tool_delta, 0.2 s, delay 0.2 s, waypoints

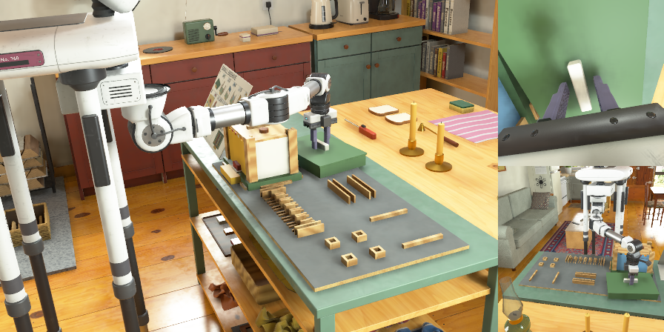R 203 734 1891, -1 100 1, 89 0 46, 41. Base. Camera 807, -3 39 92, 100 7 0

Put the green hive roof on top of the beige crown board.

R500500500500500500469 B499500500
